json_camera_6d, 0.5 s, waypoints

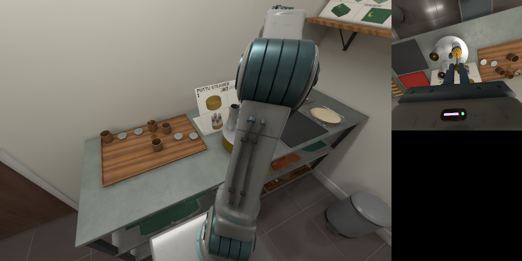R 248 -166 615, 0 71 70, -96 19 -19, 11. Base. Head -23 44. Camera 1545, 0 -71 -70
{"arm": {"position": [0.248, -0.166, 0.615], "rotation": [0.268, 0.677, -0.685, -0.963, 0.189, -0.190], "gripper": 0.011}, "base": [0.000, 0.000, 0.000], "head": [-0.403, 0.775]}

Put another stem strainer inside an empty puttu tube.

{"arm": {"position": [0.248, -0.100, 0.680], "rotation": [0.267, 0.676, -0.687, -0.964, 0.188, -0.190], "gripper": 0.000}, "base": [0.000, 0.000, 0.000], "head": [-0.403, 0.775]}
